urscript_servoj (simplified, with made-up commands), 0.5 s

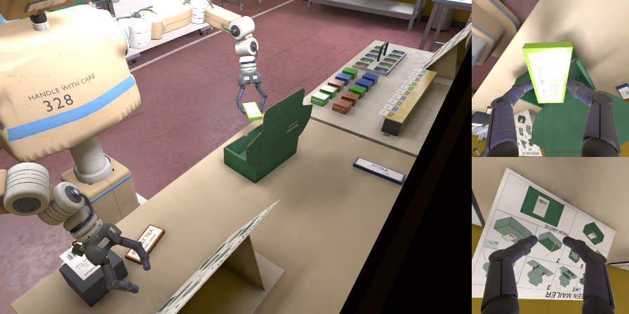R joints 84 38 -95 98 -52 -28 23, 533 -201 157, 56 18 -81, -43 90 -9, 42, tips 0 -30 146, 0 29 147. L joints 73 96 -85 96 -58 15 -39, 312 548 146, 32 -24 -92, 66 75 3, 49, tips 0 32 146, 0 -34 146. Torso joints 607. Base. Camera 948 -378 831, -47 61 -64, 79 61 -1
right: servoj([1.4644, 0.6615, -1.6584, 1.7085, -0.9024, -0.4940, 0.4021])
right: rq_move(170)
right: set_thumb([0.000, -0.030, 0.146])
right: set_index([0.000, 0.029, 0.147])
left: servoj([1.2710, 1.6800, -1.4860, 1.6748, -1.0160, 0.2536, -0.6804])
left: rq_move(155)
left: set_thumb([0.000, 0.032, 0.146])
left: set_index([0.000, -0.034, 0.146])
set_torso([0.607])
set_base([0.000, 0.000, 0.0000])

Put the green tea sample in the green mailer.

right: servoj([1.4645, 0.6609, -1.6582, 1.7089, -0.9032, -0.4948, 0.4031])
right: rq_move(171)
left: servoj([1.2895, 1.4440, -1.4164, 1.7148, -1.0879, -0.0307, -0.0221])
left: rq_move(185)
left: set_thumb([0.000, 0.014, 0.141])
left: set_index([0.000, -0.006, 0.139])
set_base([0.000, 0.000, -0.0001])
